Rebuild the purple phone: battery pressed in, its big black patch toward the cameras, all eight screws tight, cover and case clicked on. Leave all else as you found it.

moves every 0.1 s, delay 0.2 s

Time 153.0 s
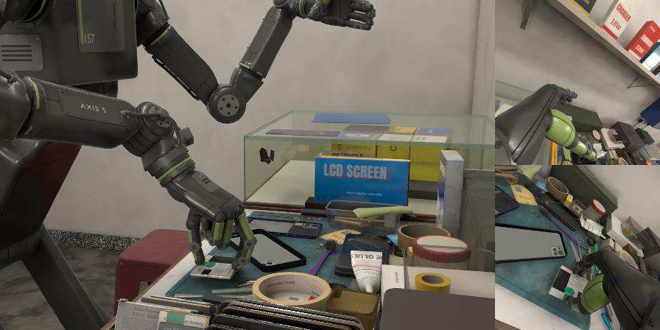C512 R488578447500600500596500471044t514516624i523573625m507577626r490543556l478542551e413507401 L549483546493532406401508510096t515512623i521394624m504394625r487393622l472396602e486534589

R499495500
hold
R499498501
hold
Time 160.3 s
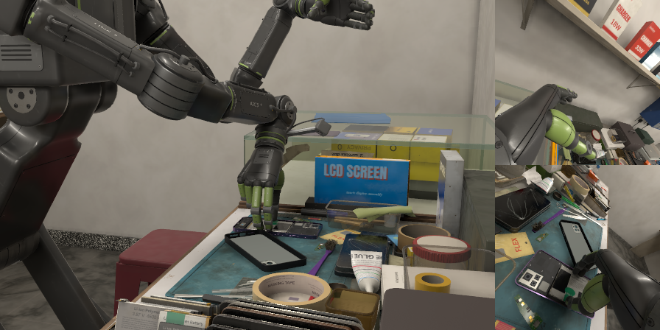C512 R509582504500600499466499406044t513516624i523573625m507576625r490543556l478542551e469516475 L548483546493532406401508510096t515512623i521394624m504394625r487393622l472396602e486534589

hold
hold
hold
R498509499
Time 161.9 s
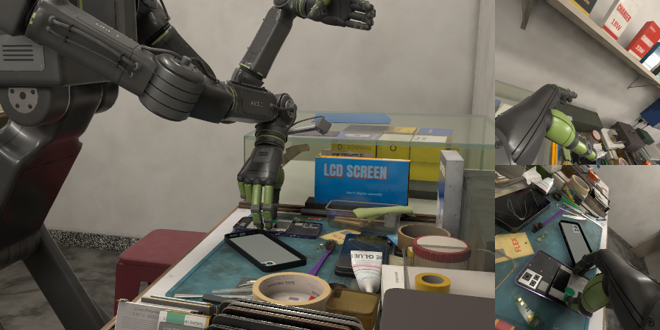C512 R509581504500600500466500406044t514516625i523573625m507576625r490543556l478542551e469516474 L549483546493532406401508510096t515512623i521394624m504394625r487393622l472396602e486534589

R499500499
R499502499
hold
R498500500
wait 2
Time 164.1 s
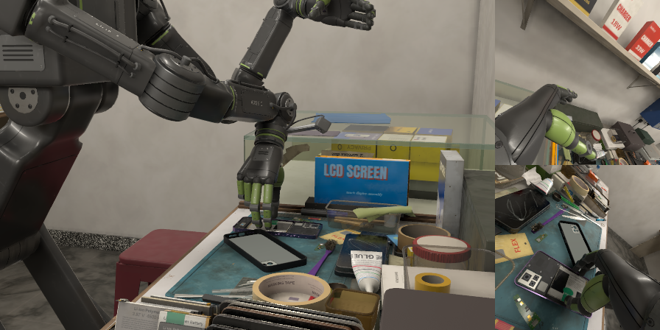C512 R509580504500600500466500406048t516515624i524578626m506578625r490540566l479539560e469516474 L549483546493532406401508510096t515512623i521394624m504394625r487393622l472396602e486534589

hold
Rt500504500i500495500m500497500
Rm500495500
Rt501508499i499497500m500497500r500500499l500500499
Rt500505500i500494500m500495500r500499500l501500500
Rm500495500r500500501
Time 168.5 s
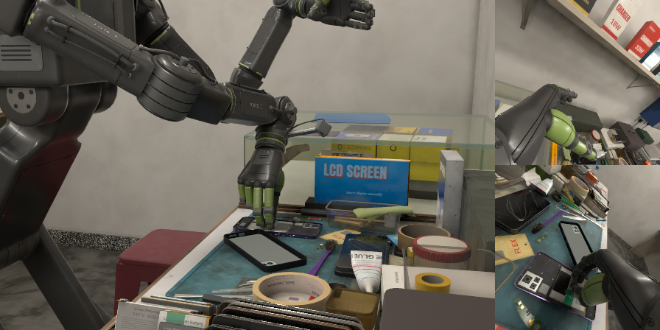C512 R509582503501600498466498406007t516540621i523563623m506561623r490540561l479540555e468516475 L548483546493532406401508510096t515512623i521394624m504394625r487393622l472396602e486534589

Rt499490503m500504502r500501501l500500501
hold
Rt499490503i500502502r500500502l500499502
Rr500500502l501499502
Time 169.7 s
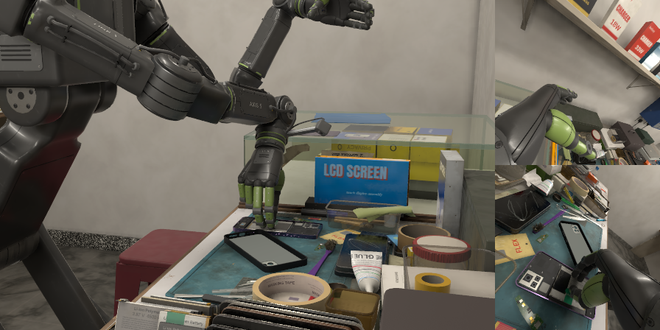C512 R509582504501600498466498406014t515535622i523565624m506564624r490541564l479539558e468516476 L548483546493532406401509510096t515512623i521394624m504394625r487393622l472396602e486534589

hold
hold
hold
hold
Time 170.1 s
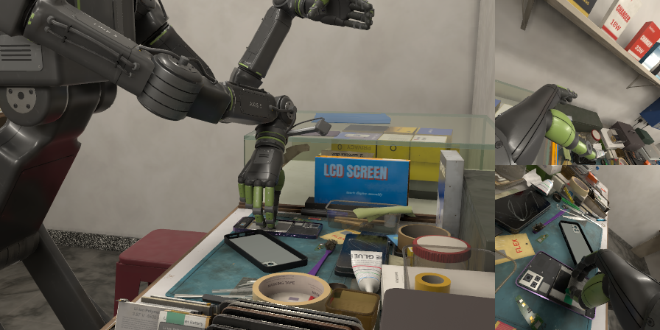C512 R509582504501600498466498406015t515534622i523565624m506564624r490541564l479539558e468516476 L548483546493532405401509510096t515512623i521394624m504394625r487393622l472396602e486534589

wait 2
R497515500
R497514500
R497512500
R497509500
R497507500
R497504500
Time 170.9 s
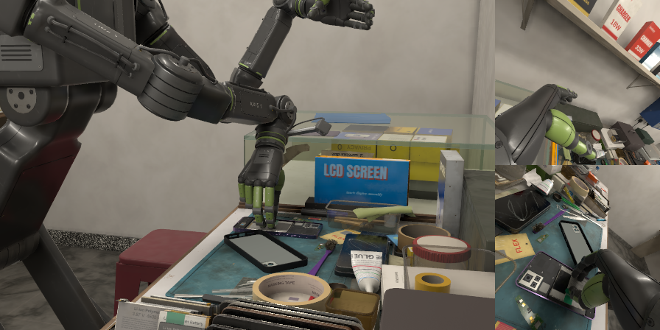C512 R509582504501600498466498406016t515534622i523565624m506565624r490541564l479539558e468516476 L548483546493532406401508510096t515512623i521394624m504394625r487393622l472396602e486534589

R497502501
R497500500
R497499500t500496501
R497499500e501497499
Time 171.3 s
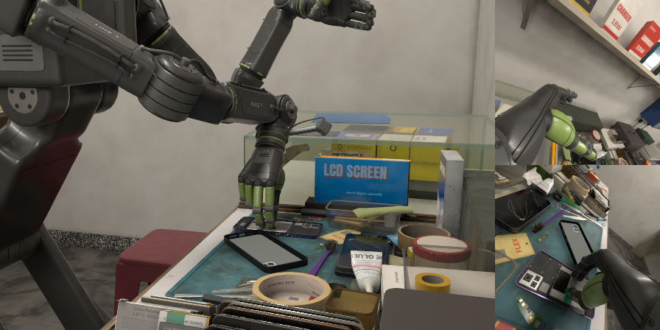C512 R509582504500600499466499406020t515531623i523565625m506566625r490541564l479539558e468517475 L549483546493532406401508510096t515512623i521394624m504394625r487393622l472396602e486534589

R498499500
hold
hold
hold
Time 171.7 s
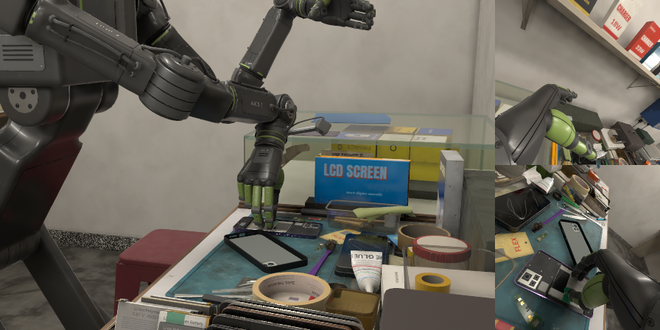C512 R509582504500600500466500406023t515528624i523566625m506566625r490541564l479539558e469516474 L549483546493532406401508510096t515512623i521394624m504394625r487393622l472396602e486534589

Rt500498500i501502500m500502501l500500501
Rt500494501i501506500m500506501r500500501
Rt500490500i500510500m500509500r500500502l500500502
Rt500490500i500509500m500509500
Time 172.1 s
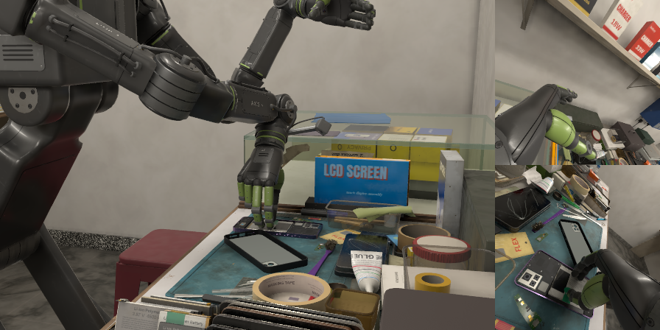C512 R509582504500600500466500406027t515527624i524568625m506568625r490541564l478539558e469516474 L549483546493532406401508510096t515512623i521394624m504394625r487393622l472396602e486534589

Rt500491500m500507500
Rt500496500m500503500
Rt500499500
hold
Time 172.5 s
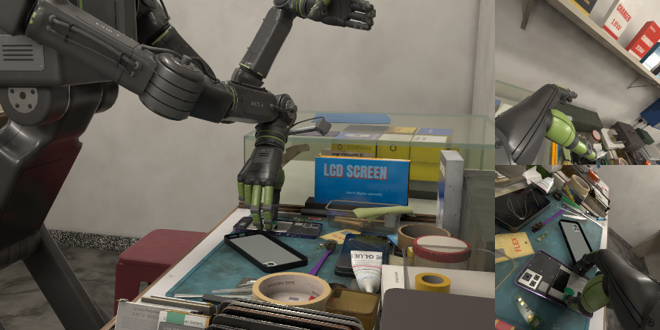C512 R509582504500600500466500406046t515516624i524577625m506577625r490541566l478539560e469516474 L549483546493532406401508510096t515512623i521394624m504394625r487393622l472396602e486534589

hold
hold
R498496499
R498491499i500501500
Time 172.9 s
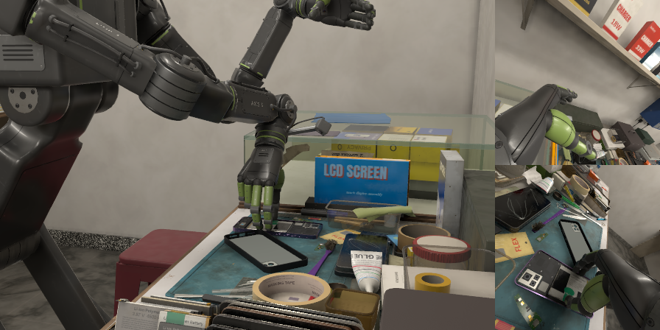C512 R509582504500600500466500406046t515516624i524577625m506578625r490541566l478539560e469516474 L549483546493532406401508510096t515512623i521394624m504394625r487393622l472396602e486534589

R499484498e507486493
R499477497500499499500e512476489
R494474490501494497500e511476475
R488475479501488496500e504481459
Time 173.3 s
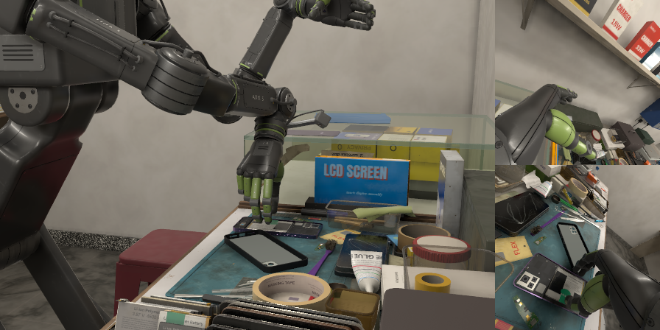C512 R509577504500600500467500406047t515516624i524578625m506578625r490541566l478539560e470514472 L549483546493532406401508510096t515512623i521394624m504394625r487393622l472396602e486534589

R482481467501482494500e497486446
R478485459501478491500e490486439
R475488455501475490500e483484435
R474487452501473490500e475479433
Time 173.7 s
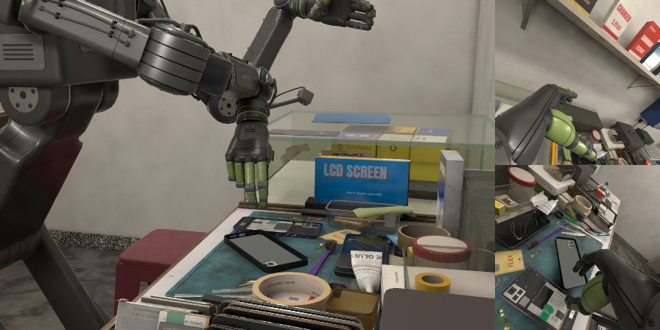C512 R503567491511599502491503400047t515516624i524578625m506578625r490541566l478539560e470503448 L549483546493532406401508510096t515512623i521394624m504394625r487393622l472396602e486534589

R473487450501471490500e466475432
R473487449501471489500e455471432
R473489449501475492500e444473437
R476491448500483496500e440475447
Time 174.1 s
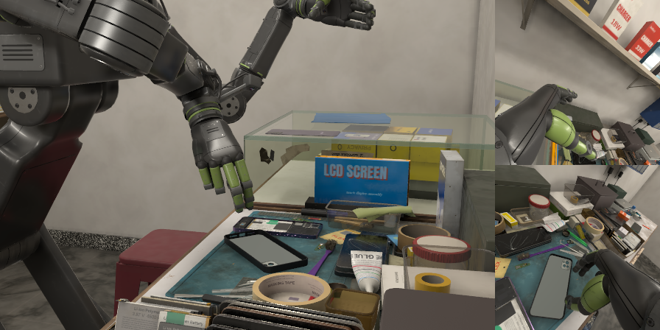C512 R493562470524596511533503406047t515516624i524578625m506578625r490541566l478539560e455493419 L549483546493532405401508510096t515512623i521394624m504394625r487393622l472396602e486534589

R480495447498492501500e439486459
R485499446496500506500
R487502445495507509500
R489503445495510511500
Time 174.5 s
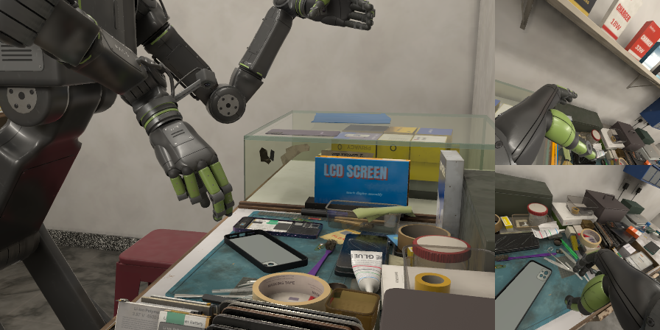C512 R484560450523596514548501412047t515516624i524578625m506578625r490541566l478539560e436486403 L549483546493532406401508510096t515512623i521394624m504394625r487393622l472396602e486534589

R489503446495510511500
R489503449495510510500e480492494
R490503455495509509500e487492496
R493502469496506507500e494495498
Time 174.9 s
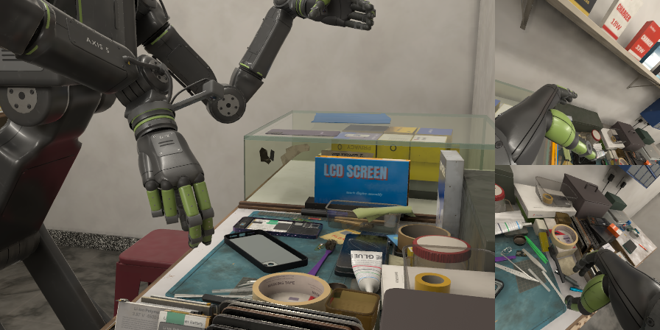C512 R479562423507600504534501406047t515516624i524578625m506578625r490541566l478539560e418482396 L549483546493532406401508510096t515512623i521394624m504394625r487393622l472396602e486534589

R496500482498503504500e497496499
R498499492499501502500e499499500
R499498498
hold
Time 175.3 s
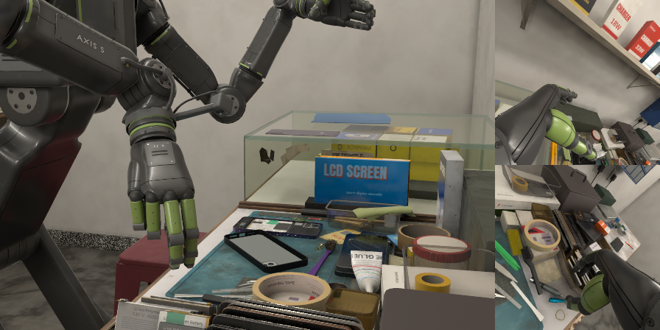C512 R477563414500600501529501404047t515516624i524578625m506578625r490541566l478539560e415480395 L549483546493532406401508510096t515512623i521394624m504394625r487393622l472396602e486534589

hold
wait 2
R500499502
hold
hold
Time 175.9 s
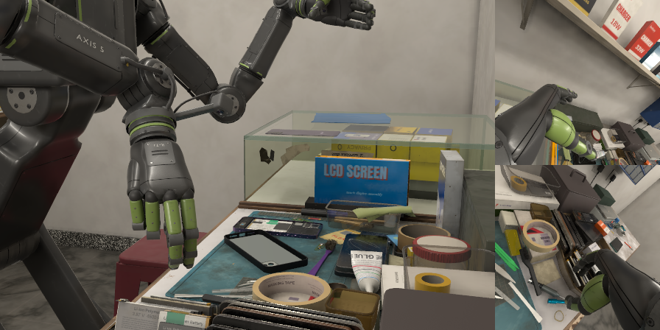C512 R476563414500600500529500404047t515516624i524578625m506578625r490541566l478539560e416480395 L549483546493532406401508510096t515512623i521394624m504394625r487393622l472396602e486534589

R499499501
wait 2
Rt509505501i500507500m500502501
Rt536522496i501524498m500517503r500498510l500500502
Rt551544482i502546487m500545498r497518543l498504524
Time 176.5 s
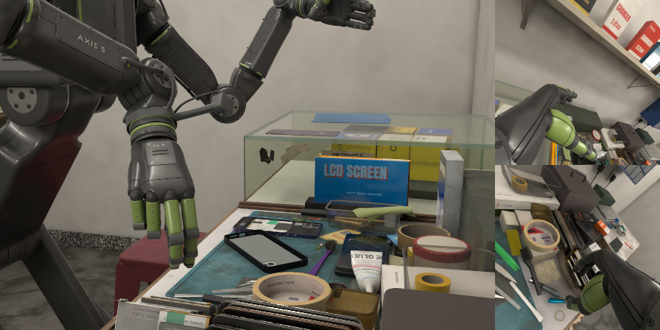C512 R477563414500600500529500404047t517517625i524579625m506578625r490541566l478539560e416480395 L549483546493532406401508510096t515512623i521394624m504394625r487393622l472396602e486534589

Rt542561464i502549479m499561484r493567551l489534544
Rt507565455i502538476m498548480r492600520l485572529
Rt487547465r496579491l484574501
Rt490520484i500506495m499510491r499535482l489544485
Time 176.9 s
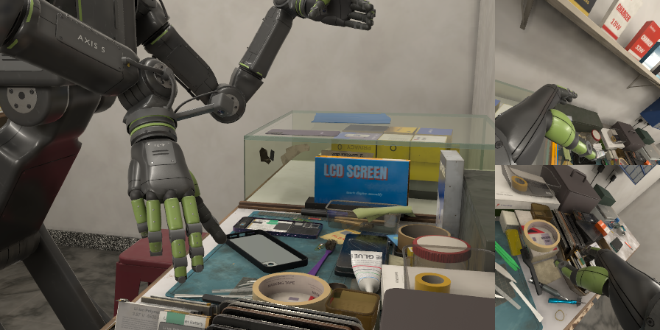C512 R477563414500600500529500404042t572580591i526634606m505640614r484604621l472574605e416480395 L549483546493532406401508510096t515512623i521394624m504394625r487393622l472396602e486534589

Rt494504498i497493507m500502498r500509492l498514491
Rt498489509i492468523m499474514r500488508l499502498
Rt490475513i491437527m500421511r503439515l502474513
Rt480462510i494424516m502403473r506407486l511434504
